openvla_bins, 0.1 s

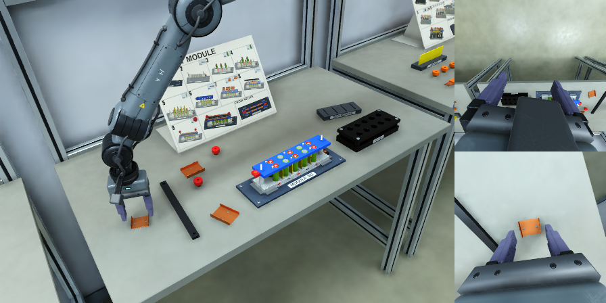R -241 163 1006, 8 80 59, -98 16 -9, 60. L 529 -108 784, 8 80 59, -93 27 -24, 94. Base. Camera 747, -8 -80 -59

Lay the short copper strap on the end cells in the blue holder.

128 128 129 128 128 128 163 128 128 128 128 128 128 255 128 128 128
